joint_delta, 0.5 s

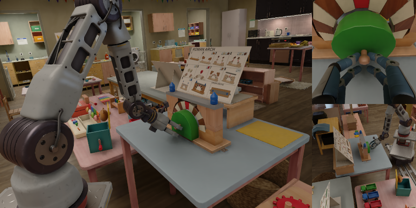R joints 30 35 135 31 -41 84, 737 -354 53, 41 -64 -64, -84 -54 0, 14, tips 19 -15 147, 18 15 147, -18 14 146, -18 -14 147. Torso joints 332. Base. Camera -126 -319 472, 95 5 -31, 2 -100 -9

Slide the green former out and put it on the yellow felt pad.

R498499503501498501498t500500500i500499500m500500500r500500500 B500500500
